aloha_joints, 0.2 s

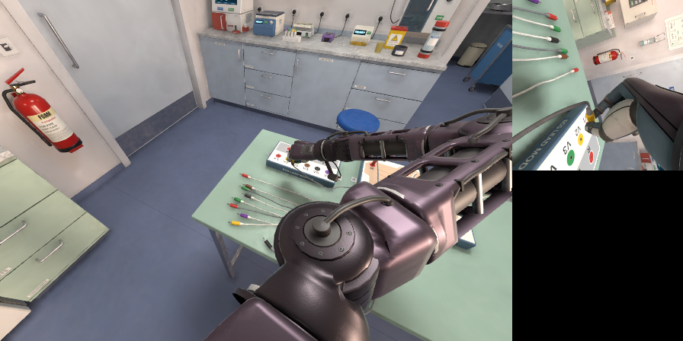R joints 72 126 -111 109 5 14 38, 247 -536 943, 37 -37 -85, 88 43 19, 1, tips 13 30 104, 14 49 106, 6 38 54, -9 36 48, -18 35 44. Torso joints 692. Base. Head -56 48. Camera 92 -70 1412, 37 -56 -74, -83 -55 0
[1.257, 2.200, -1.941, 1.900, 0.094, 0.237, 0.661, 0.01, 0.013, 0.030, 0.104, 0.014, 0.049, 0.106, 0.006, 0.038, 0.054, -0.009, 0.036, 0.048, -0.018, 0.035, 0.044, 0.692, 0.000, 0.000, 0.000, -0.986, 0.830]

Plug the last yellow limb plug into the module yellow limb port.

[1.095, 2.183, -1.806, 1.810, 0.218, 0.340, 0.919, 0.00, 0.014, 0.041, 0.101, 0.015, 0.038, 0.102, 0.006, 0.037, 0.054, -0.009, 0.036, 0.048, -0.018, 0.035, 0.043, 0.692, 0.000, 0.000, 0.000, -0.985, 0.831]
